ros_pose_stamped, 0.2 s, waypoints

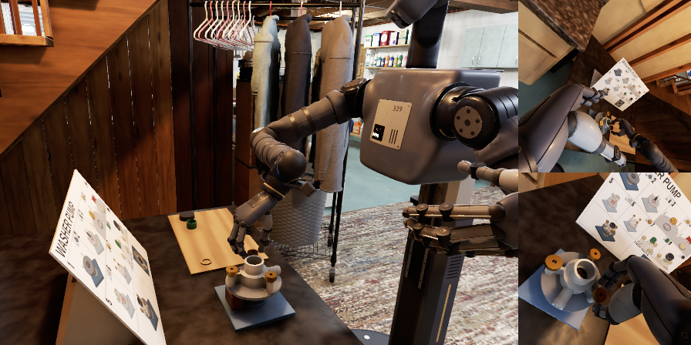R 491 49 878, 0 -1 -100, 98 17 0, 32, tips 15 23 124, 23 69 125, 6 71 126, -9 40 66, -21 39 60. L 353 408 1144, 22 -97 -11, -88 -25 41, 96, tips 15 12 123, 21 -106 124, 4 -106 125, -13 -107 122, -28 -104 102. Base. Camera 696 717 1281, -29 -91 -29, -95 30 3
right_pose: {position: {x: 0.4914, y: 0.0491, z: 0.8781}, orientation: {x: 0.643, y: 0.766, z: -0.003, w: 0.001}}
right_gripper: {position: 0.0318}
right_thumb: {thumb_x: 0.0145, thumb_y: 0.0232, thumb_z: 0.1244}
right_index: {index_x: 0.0233, index_y: 0.0694, index_z: 0.1249}
right_middle: {middle_x: 0.0059, middle_y: 0.0706, middle_z: 0.1255}
right_ring: {ring_x: -0.0095, ring_y: 0.0405, ring_z: 0.0660}
right_little: {little_x: -0.0213, little_y: 0.0393, little_z: 0.0596}
left_pose: {position: {x: 0.3526, y: 0.4077, z: 1.1439}, orientation: {x: 0.669, y: -0.329, z: 0.421, w: 0.516}}
left_gripper: {position: 0.0960}
left_thumb: {thumb_x: 0.0151, thumb_y: 0.0120, thumb_z: 0.1231}
left_index: {index_x: 0.0211, index_y: -0.1057, index_z: 0.1242}
left_middle: {middle_x: 0.0040, middle_y: -0.1062, middle_z: 0.1253}
left_ring: {ring_x: -0.0126, ring_y: -0.1069, ring_z: 0.1215}
left_little: {little_x: -0.0281, little_y: -0.1044, little_z: 0.1022}
base: {forward: 0.0000, left: 0.0000, turn_left: 0.000}

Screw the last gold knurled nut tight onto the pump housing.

right_pose: {position: {x: 0.4918, y: 0.0485, z: 0.8739}, orientation: {x: 0.616, y: 0.788, z: 0.003, w: 0.000}}
right_gripper: {position: 0.0319}
right_thumb: {thumb_x: 0.0140, thumb_y: 0.0229, thumb_z: 0.1245}
right_middle: {middle_x: 0.0052, middle_y: 0.0709, middle_z: 0.1248}
right_ring: {ring_x: -0.0095, ring_y: 0.0404, ring_z: 0.0661}
right_little: {little_x: -0.0211, little_y: 0.0394, little_z: 0.0596}
left_pose: {position: {x: 0.3528, y: 0.4077, z: 1.1440}, orientation: {x: 0.669, y: -0.330, z: 0.421, w: 0.516}}
left_thumb: {thumb_x: 0.0150, thumb_y: 0.0120, thumb_z: 0.1231}
